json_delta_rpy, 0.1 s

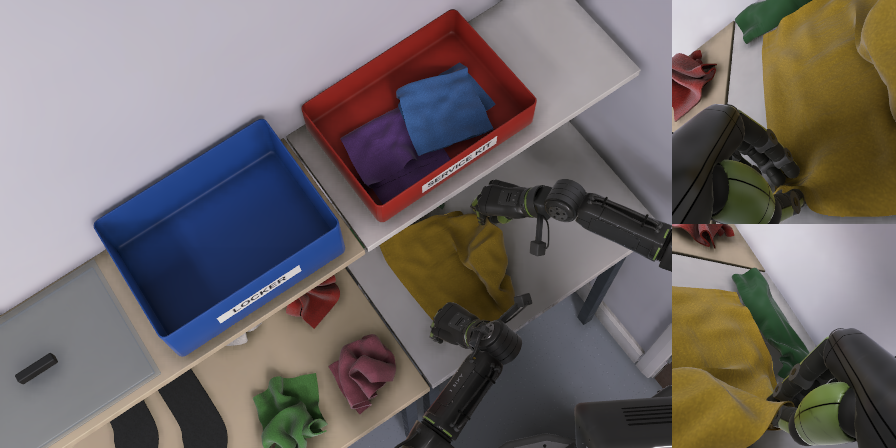R 594 -201 72, 17 13 -98, 78 59 21, 0, tips 14 41 125, 20 50 126, 3 52 126, -13 47 121, -28 49 109. L 449 -24 15, 0 0 -100, -97 -26 0, 9, tips 15 -34 125, 21 -58 126, 4 -58 125, -13 -56 122, -28 -56 109. Base. Camera 50 321 1932, 36 -13 -92, -55 -83 -10

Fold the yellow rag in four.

{"left": {"grip": 0.00, "thumb": {"thumb_x": -0.3, "thumb_y": -2.3, "thumb_z": 0.2}, "index": {"index_x": 0.0, "index_y": 1.6, "index_z": 0.1}, "middle": {"middle_x": 0.0, "middle_y": 1.6, "middle_z": 0.1}, "ring": {"ring_x": 0.0, "ring_y": 1.5, "ring_z": 0.0}, "little": {"little_x": -0.5, "little_y": 1.8, "little_z": 0.0}}}
